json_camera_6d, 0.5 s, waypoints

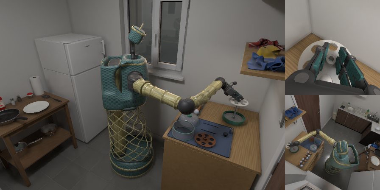R 844 27 1488, 80 59 13, -19 46 -87, 28. Base. Camera 956, 0 -88 -47
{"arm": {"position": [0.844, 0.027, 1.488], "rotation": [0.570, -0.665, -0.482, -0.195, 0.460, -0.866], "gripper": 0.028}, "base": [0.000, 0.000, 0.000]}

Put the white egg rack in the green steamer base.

{"arm": {"position": [0.844, 0.117, 1.536], "rotation": [0.558, -0.674, -0.484, -0.195, 0.461, -0.866], "gripper": 0.020}, "base": [0.000, 0.000, 0.000]}
